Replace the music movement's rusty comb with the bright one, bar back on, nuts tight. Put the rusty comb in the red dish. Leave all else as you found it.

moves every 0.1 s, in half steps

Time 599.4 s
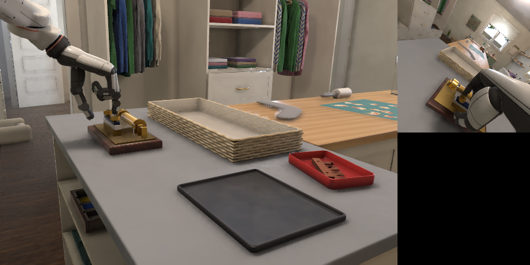C516 R432549488511599506586488550027t522534677i521605679m509562605r486557593l469555585e396469362

R510500475i500491498
R539494507i500491498
R565490535i501493499
R545496536i500499500
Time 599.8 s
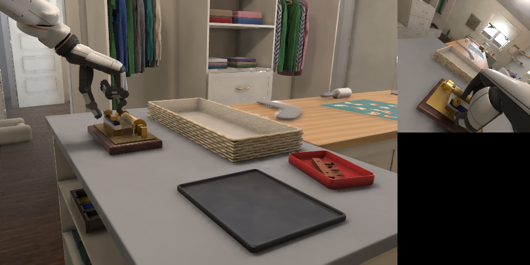C516 R437548488511599506586488549024t522534677i521597677m509561605r486557593l469555585e398470364

R507500525i500502501
R486500520i500503501
R486500524
R492502526t506505500
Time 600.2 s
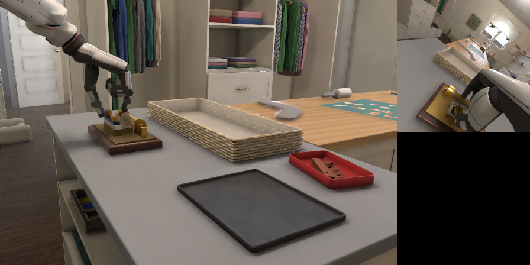C516 R439547494510599505586489550031t517528677i522599678m509561605r486557593l469555585e398472368

R492502522t507508499
R465508491t505510499
R439510458t503510499
R456506455t500502500
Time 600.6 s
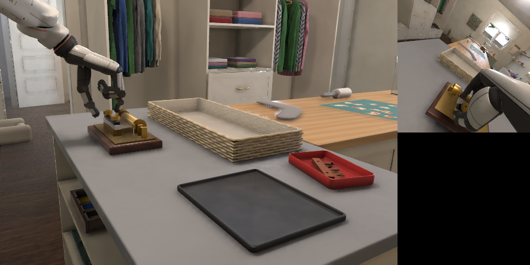C516 R434548494510599506586488549024t523535676i522599678m509562605r486557593l469555585e396471367

R492504470t498498500
R513504477
R514504473t498498500i499494499
R509502470t499499500i499492499
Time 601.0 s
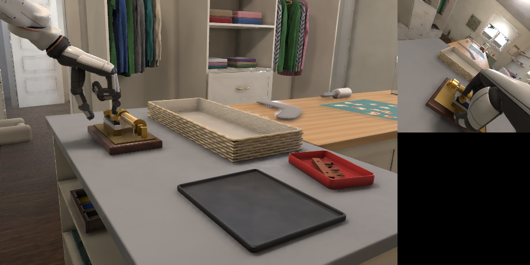C516 R432549488511599506586488550027t522535676i521604679m509562605r486557593l469555585e396469362

R510500475i500491499
R539494507
R565490535i501493499
R547496537i500499500
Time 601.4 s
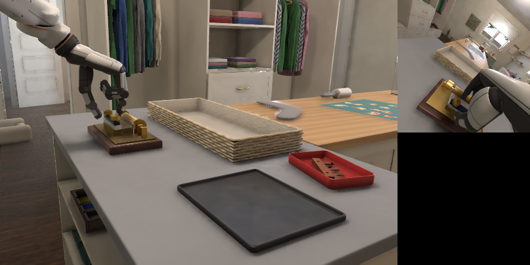C516 R437548488511599506586488549023t521534676i522597678m509561605r486557593l469555585e398470364

R507500525i500502500
R486498520i499503500
R486500524t504502500
R492502526t506505500
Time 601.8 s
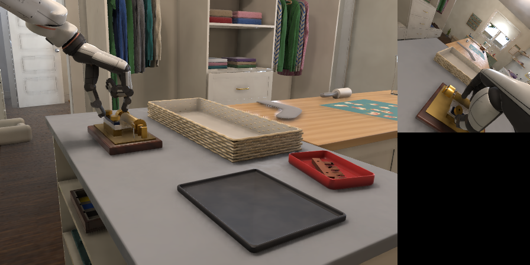C516 R439547494510599505586489550031t517528677i521598678m509562606r486557593l469555585e398472369

R492502522t507508500i500501500
R465508491t506511499
R439510458t503510499
R456506455t500502499
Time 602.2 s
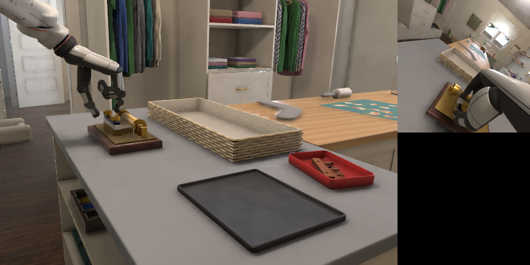C516 R432549493510599506586488549022t524537676i522599678m509562606r486557593l469555585e396471367

R492504470t498498500
R511504476
R514504473t498498500i500494499
R508502471i500492499
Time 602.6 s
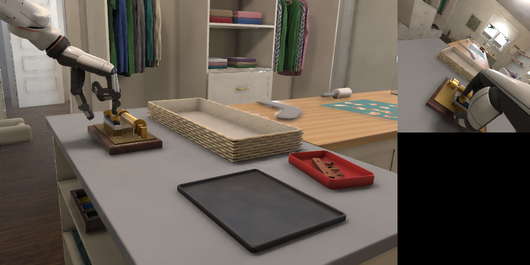C516 R432549488511599506586488550027t522535676i521605678m509562606r486557593l469555585e396469362

R510500475t499499500i500491499
R540494506i500490499
R565490535i500492499
R544496538i500499500
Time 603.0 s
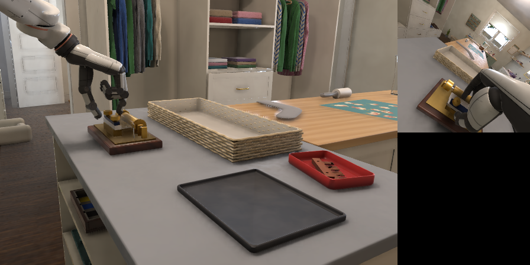C516 R439548489510599506586488549023t521534676i521596678m509561605r486557593l469555585e398470364

R507500525i500503500
R488498518
R487500523t504502500
R493502527t506504500
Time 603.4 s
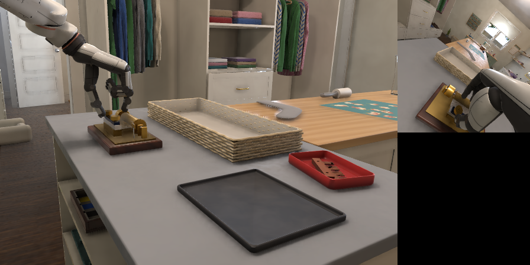C516 R439547494510599505586489550030t517528677i522598678m509562605r486557593l469555585e398472368

R491502523t507507500
R464508492t506510500
R439510458t503510499
R457506456t499502500
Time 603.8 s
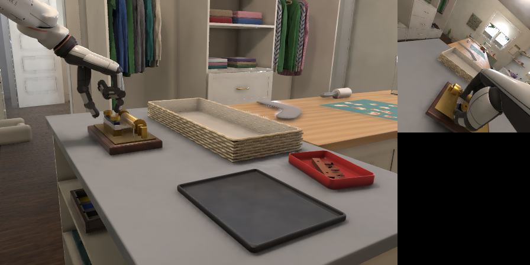C516 R434549495510599506586488549024t524535677i522598678m509562606r486557593l469555585e396471367

R492504470t497498500
R511504476
R512502472
R509502470i499493500
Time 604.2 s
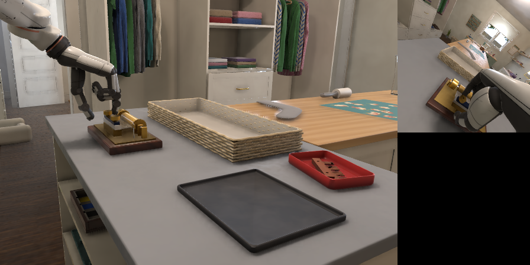C516 R432549488511599506586488550027t522534677i521605678m509562606r486557593l469555585e396469362

R508502474i500491500
R521498498i500491499
R536496518i501492499
R527498517i500498500
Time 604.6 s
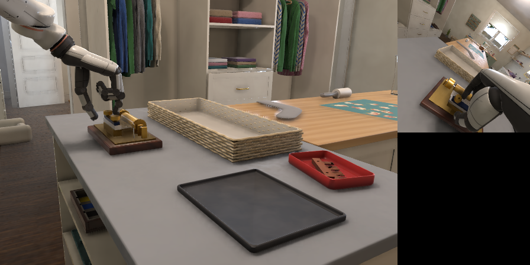C516 R436548487510599506586488549023t522534677i521596678m509561605r486557593l469555585e397469362

Ri500502500
R501498498i500504500
hold
hold
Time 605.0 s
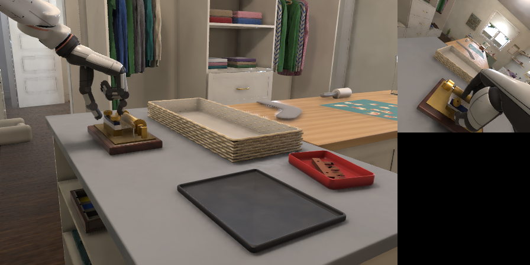C516 R437548488510599506586488549025t522534677i522599678m509562605r486557593l469555585e397470363

hold
hold
R517498507
R530494516
R519496518
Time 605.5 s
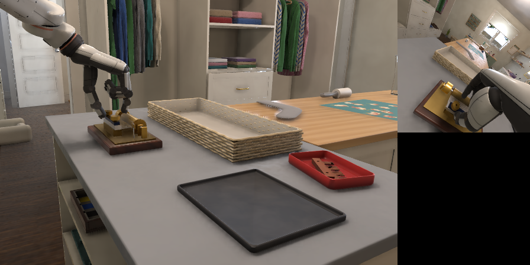C516 R441547490510599506586488549025t521534677i522599678m509562605r486557593l469555585e398470365

R499500516
R488500518
R486502524t504503500
R492502526t506506499
